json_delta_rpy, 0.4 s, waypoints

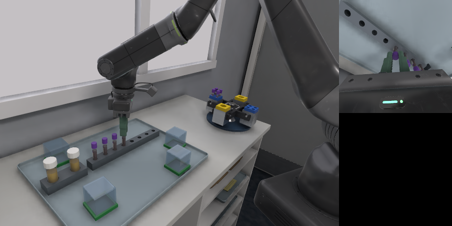R 481 414 905, 0 0 -100, -93 36 0, 14. Base. Camera -130 561 1264, 81 -41 -42, -41 -91 8

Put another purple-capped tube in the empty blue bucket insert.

{"arm": {"position": {"x": 0.3, "y": -9.3, "z": 43.9}, "rotation": {"roll": 0.0, "pitch": -0.1, "yaw": 0.0}, "grip": 0.09}, "base": {"forward": 0.0, "left": -0.1, "turn_left": 0.0}}
